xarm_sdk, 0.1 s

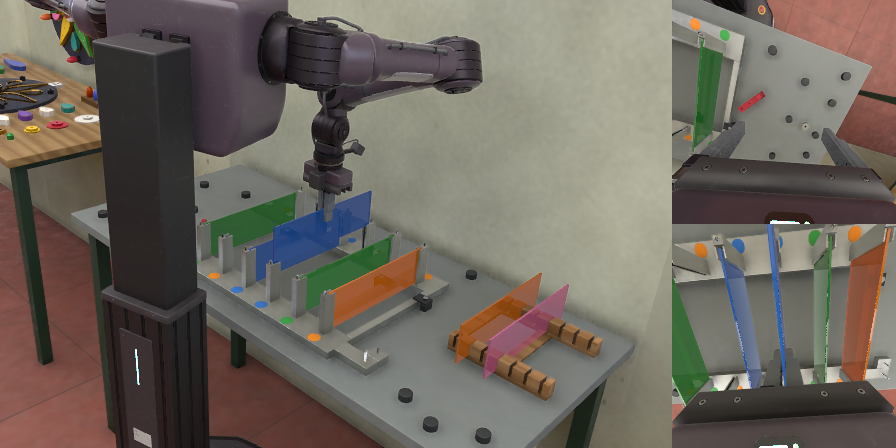R 332 -116 180, 0 0 -100, -25 -97 0, 4. L 384 358 266, 0 0 -100, 3 100 0, 110. Base. Camera -997 -835 891, 80 42 -44, 48 -87 6
right.set_servo_cartesian([331.5, -116.0, 180.1, -180.0, 0.0, -14.8])
right.set_gripper_position(32)
left.set_servo_cartesian([383.6, 358.0, 266.4, 180.0, 0.0, 178.4])
left.set_gripper_position(850)
base.move(0.0, 0.0, 0.0)

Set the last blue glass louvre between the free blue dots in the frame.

right.set_servo_cartesian([331.4, -116.0, 162.7, -179.9, -0.1, -14.8])
right.set_gripper_position(1)
left.set_servo_cartesian([383.7, 358.1, 266.3, 180.0, -0.1, 178.5])
base.move(-0.1, -0.1, 0.0)
